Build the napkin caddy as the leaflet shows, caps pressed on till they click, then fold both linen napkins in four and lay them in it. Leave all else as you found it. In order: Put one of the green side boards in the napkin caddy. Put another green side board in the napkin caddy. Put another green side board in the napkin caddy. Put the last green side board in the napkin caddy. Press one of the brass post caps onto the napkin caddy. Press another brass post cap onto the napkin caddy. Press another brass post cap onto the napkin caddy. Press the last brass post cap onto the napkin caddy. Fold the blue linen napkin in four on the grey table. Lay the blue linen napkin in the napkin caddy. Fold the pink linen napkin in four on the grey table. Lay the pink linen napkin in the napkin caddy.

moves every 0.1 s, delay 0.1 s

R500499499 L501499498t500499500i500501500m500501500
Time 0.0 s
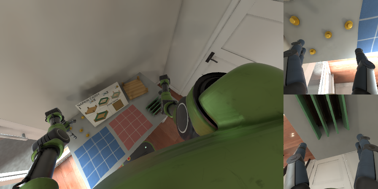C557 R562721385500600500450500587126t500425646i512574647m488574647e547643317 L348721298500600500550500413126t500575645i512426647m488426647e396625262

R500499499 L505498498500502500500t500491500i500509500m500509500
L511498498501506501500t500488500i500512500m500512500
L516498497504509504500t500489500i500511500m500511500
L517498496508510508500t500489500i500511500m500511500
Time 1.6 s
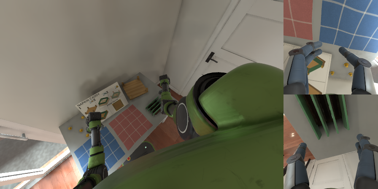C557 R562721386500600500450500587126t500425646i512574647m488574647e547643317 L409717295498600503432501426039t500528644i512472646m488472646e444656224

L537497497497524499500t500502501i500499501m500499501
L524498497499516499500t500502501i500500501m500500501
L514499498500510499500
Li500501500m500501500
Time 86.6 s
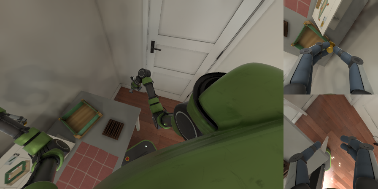C557 R486681378489597520582497557050t500466646i512533647m488533647e534651299 L326637292506600500400506495007t500513645i512490646m488488646e396632251

L501555553501506501500
L501566540501504501500
L501573528501503501500
L501576517
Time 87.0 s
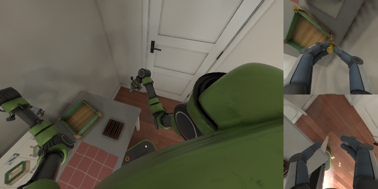C557 R486681378489597520582497557050t500466646i512533647m488533647e534651299 L326656310506600499400506502007t500513645i512490646m488488646e400631256

L501575510
L501564504
L501549500
L501532498
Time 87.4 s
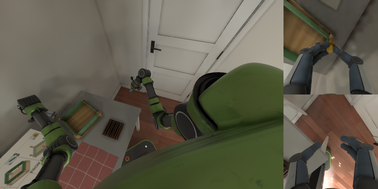C557 R486681378489597520582497557050t500466646i512533647m488533647e534651299 L326680314506600500400506503007t500513645i512490646m488488646e403634256

L500519498
L500509498
hold
hold
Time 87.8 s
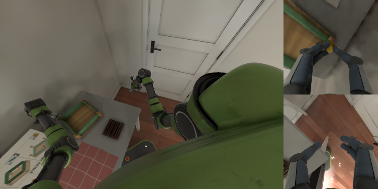C557 R486681378489597520582497557050t500466646i512533647m488533647e534651299 L326687314506600500400506503007t500513645i512490646m488488646e404635255

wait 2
L503500500500501501500
L504502501
L505504501500501501500
L503505500
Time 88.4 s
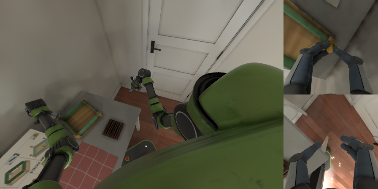C557 R486681378489597520582497557050t500466646i512533647m488533647e534651299 L327687314505600500400505504007t500513645i512490646m488488646e405636254

L502506499500500501500
L501506499
hold
hold
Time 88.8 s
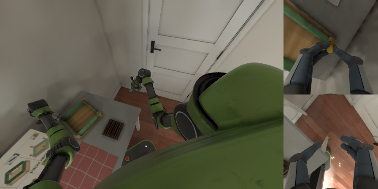C557 R486681378489597520582497557050t500466646i512533647m488533647e534651299 L327689314504600500400504504007t500513645i512490647m488488646e406636254

hold
Lt500489495i500508497m500507497
Lt500490496i500507497m500506498
Lt500489496i500508497m500507498
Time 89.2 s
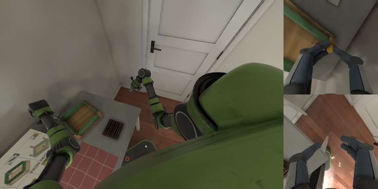C557 R486681378489597520582497557050t500466646i512533647m488533647e534651299 L327690314504600500400504504007t500513645i512490647m488488646e406636254

L501503499t500487494i500509496m500508497
L501510499
L501516499
L502519499t500488495m500509497
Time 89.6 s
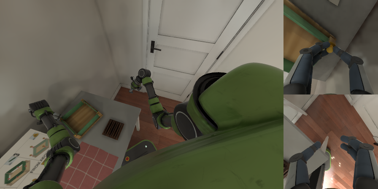C557 R486681378489597520582497557050t500466646i512533647m488533647e534651299 L327691314504600500400504504007t500513645i512490646m488488646e406636254

L502522498
L502523498
L501520498
L502514498
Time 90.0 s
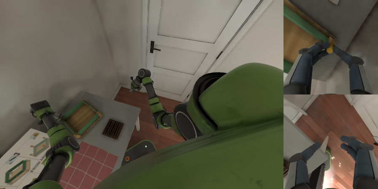C557 R485681379489597520582498557050t500466646i512533647m488533647e532651300 L325692316503600501400503504007t500513645i512490645m488488645e403636256

L502508498
L502502498
L502499498
L502498498
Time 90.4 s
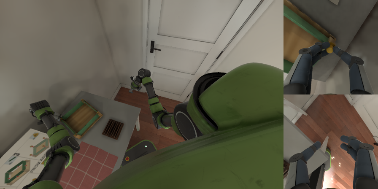C557 R485681379489597520582498557050t500466646i512533647m488533647e533651300 L326691315504600500400504504007t500513645i512490645m488488645e405636255

hold
hold
Lt500489495i500508497m500507497
Lt500487495i500509497m500508497
Lt500490496i500507498m500506498
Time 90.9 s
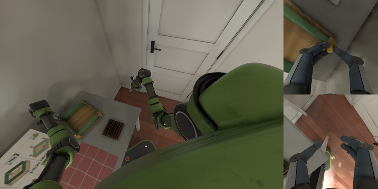C557 R486681378489597520582497557050t500466646i512533647m488533647e534651299 L327691314504600500400504504008t500514645i512490646m488488646e406637254

Lt500497499i500502499m500502499
L501498499t500501500i500499500m500499500
Lt500502500i500498500m500498500
L501496499t500503500i500497500m500497500
L501490499t500504500i500495500m500496500
L501480499t500512500i500486500m500487500
L501463499t500510500i500487500
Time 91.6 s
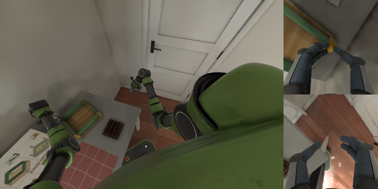C557 R486681378489597520582497557050t500466646i512533647m488533647e534651299 L327689314504600500400504504017t500519645i512485646m488484646e406637254

L501447497t500507500i500490500
L501433494
L502426489500499500500
L503423482500498499500
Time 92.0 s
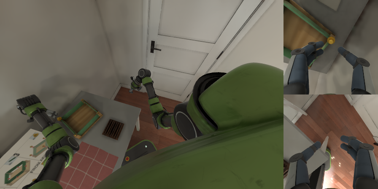C557 R486681378489597520582497557050t500466646i512533647m488533647e534651299 L327671313504600500400504504037t500528645i512474646m488473646e405636255

L504425475500497499500
L505430464500495499500
L507439454499494500500
L508451442499492500500
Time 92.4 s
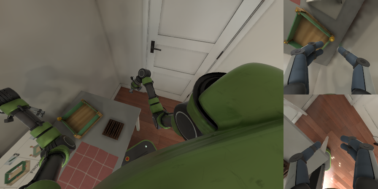C557 R486681378489597520582497557050t500466646i512533647m488533647e534651299 L328647304504600501400504500037t500528645i512473646m488473646e401633255

L510464432499491499500
L510478425500489499500
L510488421500488499500
L509495419499487500500
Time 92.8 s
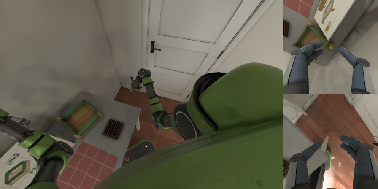C557 R486681378489597520582498557050t500466646i512533647m488533647e534651299 L331635282504600502401504489037t500528645i512473646m488473646e400636249

L508500418499486501500
L507503418499485502500
L506506419499485502500
L504508419499484501500
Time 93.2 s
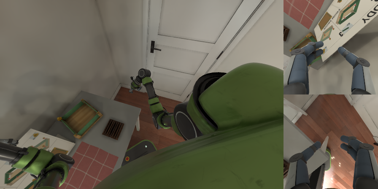C557 R486681378489597520582498557050t500466646i512533647m488533647e534651299 L334635255502600502404502473037t500528645i512473646m488473646e402641236

L502511420499484499500
L500513421500483497500
L498515421500483496500
L497517422500483497500
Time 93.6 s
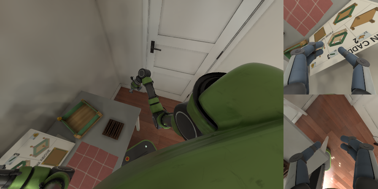C557 R486681379489597520582498557050t500466646i512533647m488533647e534651299 L334639228503600503411504455037t500528645i512473646m488473646e405645225

L496519422500483499500
L495521423500483500500
L494522423499484500500
L494523424499485500500
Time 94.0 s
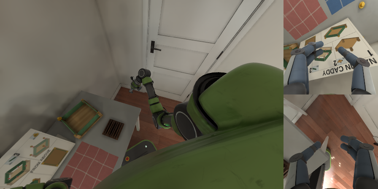C557 R486681379489597520582498557050t500466646i512533647m488533647e534651299 L332645202504600504422506438037t500528645i512473646m488473646e407647214

L493524424499485500500
L492527425499485500500
L492531427499486500500
L492538432499488500500
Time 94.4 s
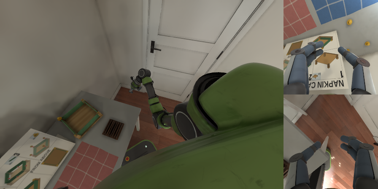C557 R486681379489597520582497557050t500466646i512533647m488533647e534651299 L330654176505600505434507425037t500528645i512473646m488473646e407646206

L493546439500489501500
L494557449500491501500
L495565460499493501500
L497570473499496501500
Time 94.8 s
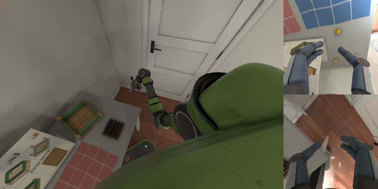C557 R486681379489597520582497557050t500466646i512533647m488533647e534651300 L327671156504600506444507417037t500528645i512473646m488473646e408646199

L498569483499498501500
L500559491499499501500
L500545496
L501530499
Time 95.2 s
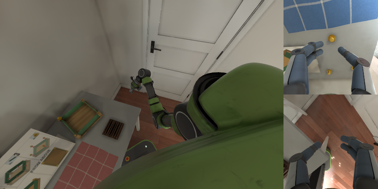C557 R486681379489597520582497557050t500466646i512533647m488533647e534651300 L326693149504600505447507416037t500528645i512473646m488473646e411647198

L501518500
L501509501
hold
hold
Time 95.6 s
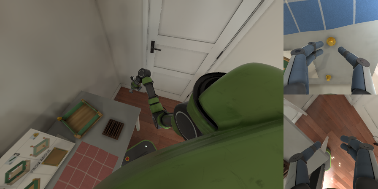C557 R486681379489597520582497557050t500466646i512533647m488533647e534651300 L326700149504600505447506416037t500528645i512473646m488473646e411647198

hold
L502505498t500496500i500504500m500503500
L503511498500499500500t500495500i500505500m500504500
L504516498t500495500
L503518498t500495500i500505500m500504500
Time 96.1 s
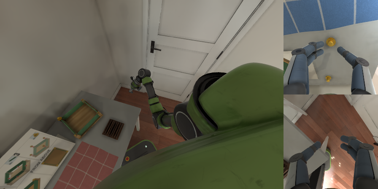C557 R486681379489597520582497557050t500466646i512533647m488533647e534651300 L326701149503600505447506416032t500525645i512476646m488475646e412647198

L502515498t500495500i500505500m500504500
L502512499t500495500i500505500m500504500
L501507499t500495500i500505500m500504500
Lt500495500i500505500m500504500
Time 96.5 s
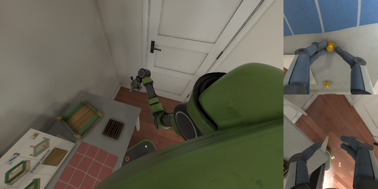C557 R486681379489597520582497557050t500466646i512533647m488533647e534651300 L327707149504600505447506415021t500519645i512482646m488480646e412647198

Lt500495500i500505500m500504500
L501499500t500495500i500505500m500504500
Lt500495500i500505500m500504500
Lt500501500i500500499m500504500
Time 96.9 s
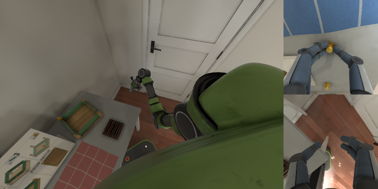C557 R486681379489597520582497557050t500466646i512533647m488533647e534651300 L327708149504600505447506415011t500513646i512487647m488484646e412647198

Lt500497499i500503499m500501500
Lt500491496i500506497m500504498
Lt500487494i500509497m500506497
L501498500t500491496i500507498
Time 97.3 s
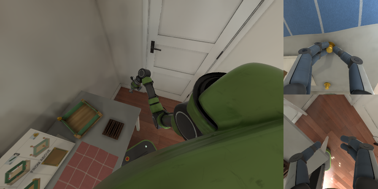C557 R485681379489597520582497557050t500466646i512533647m488533647e534651300 L327708149504600505447506415009t500512646i512488646m488485647e412647198

L501490500
L502482502
L507473514501502500500
L514470529501504500500
